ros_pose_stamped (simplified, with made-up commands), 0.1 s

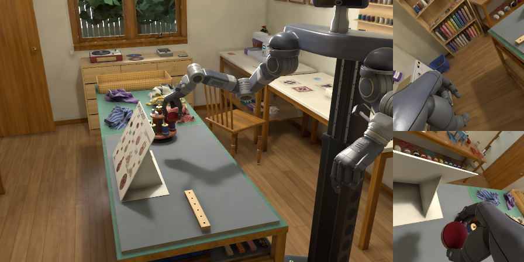R 393 -566 221, 0 0 -100, 45 -89 0, 45, tips 14 16 124, 24 77 125, 7 75 125, -10 43 56, -22 42 51. L 442 357 315, 0 0 -100, -97 26 0, 19, tips 15 -23 124, 15 -70 125, 7 -43 74, -10 -40 66, -21 -39 60. Base. Camera 1246 826 841, -53 -75 -39, -81 58 -2
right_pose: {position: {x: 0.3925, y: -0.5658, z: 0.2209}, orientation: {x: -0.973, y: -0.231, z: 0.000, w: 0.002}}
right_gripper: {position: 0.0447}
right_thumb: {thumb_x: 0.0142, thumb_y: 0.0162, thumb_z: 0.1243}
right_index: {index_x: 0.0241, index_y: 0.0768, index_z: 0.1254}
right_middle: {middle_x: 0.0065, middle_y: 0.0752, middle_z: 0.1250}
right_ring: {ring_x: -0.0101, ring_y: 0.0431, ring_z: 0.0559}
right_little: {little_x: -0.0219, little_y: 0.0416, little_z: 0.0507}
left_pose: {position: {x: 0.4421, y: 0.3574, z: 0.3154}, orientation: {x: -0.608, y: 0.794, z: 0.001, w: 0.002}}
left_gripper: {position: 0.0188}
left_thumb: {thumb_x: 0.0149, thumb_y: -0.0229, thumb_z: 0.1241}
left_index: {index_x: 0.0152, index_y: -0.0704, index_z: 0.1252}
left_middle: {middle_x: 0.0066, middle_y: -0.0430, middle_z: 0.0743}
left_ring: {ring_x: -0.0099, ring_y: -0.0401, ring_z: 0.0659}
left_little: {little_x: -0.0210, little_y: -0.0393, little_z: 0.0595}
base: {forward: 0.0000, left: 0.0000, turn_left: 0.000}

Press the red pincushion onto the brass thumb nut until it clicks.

right_pose: {position: {x: 0.3682, y: -0.6238, z: 0.2353}, orientation: {x: -0.985, y: -0.172, z: -0.001, w: 0.000}}
right_gripper: {position: 0.0292}
right_thumb: {thumb_x: 0.0172, thumb_y: 0.0503, thumb_z: 0.1143}
right_index: {index_x: 0.0222, index_y: 0.0578, index_z: 0.1209}
right_middle: {middle_x: 0.0055, middle_y: 0.0592, middle_z: 0.1195}
right_ring: {ring_x: -0.0103, ring_y: 0.0433, ring_z: 0.0558}
right_little: {little_x: -0.0215, little_y: 0.0416, little_z: 0.0506}
left_pose: {position: {x: 0.4421, y: 0.3574, z: 0.3156}, orientation: {x: -0.608, y: 0.794, z: 0.001, w: 0.001}}
left_gripper: {position: 0.0190}
left_thumb: {thumb_x: 0.0151, thumb_y: -0.0229, thumb_z: 0.1238}
left_index: {index_x: 0.0151, index_y: -0.0708, index_z: 0.1251}
left_middle: {middle_x: 0.0065, middle_y: -0.0431, middle_z: 0.0746}
left_ring: {ring_x: -0.0100, ring_y: -0.0400, ring_z: 0.0659}
left_little: {little_x: -0.0213, little_y: -0.0393, little_z: 0.0593}
base: {forward: 0.0000, left: -0.0001, turn_left: 0.000}
